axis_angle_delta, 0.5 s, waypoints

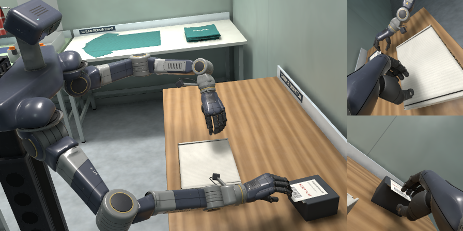R 754 -219 82, 72 12 -68, 67 11 73, 30, tips 15 25 124, 21 70 125, 4 69 125, -12 70 121, -28 72 109. L 583 90 166, 0 0 -100, -14 99 0, 30, tips 15 -25 125, 21 -70 126, 4 -69 125, -12 -70 122, -27 -71 109. Base. Camera 449 -1080 860, 0 88 -47, 99 -5 -10

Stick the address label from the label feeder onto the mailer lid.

right position: 3.0 0.2 -0.3; rotation: 0.72 -0.32 -0.62 0.1; thumb: 0.0 0.0 0.0; middle: 0.0 0.0 -0.1; ring: 0.0 0.0 0.0; little: 0.0 0.0 0.0
left position: 0.0 0.0 0.0; rotation: -0.09 0.66 0.74 0.1; gripper: 3.0; thumb: 0.0 0.0 0.0; index: 0.0 0.0 0.0; middle: 0.0 0.0 0.0; ring: 0.0 0.0 0.0; little: 0.0 0.0 0.0
base: 0.0 0.0 0.0
